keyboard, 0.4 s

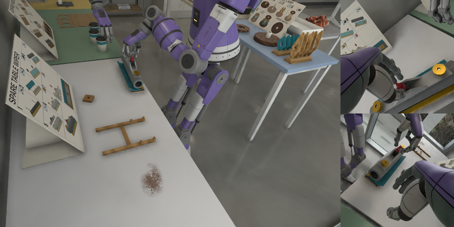R -281 513 1146, 0 100 0, 52 0 -86, 41, tips 16 19 124, 24 75 125, 6 74 125, -10 40 66. L -130 523 991, 0 100 0, 92 0 39, 19, tips 15 -30 124, 24 -64 126, 6 -63 125, -10 -41 62. Base. Camera 1428, 8 66 75, 99 -11 0

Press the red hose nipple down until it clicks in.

L> x9 thumb 0 -6 0 index 0 7 0 middle 1 4 0 ring 0 1 1
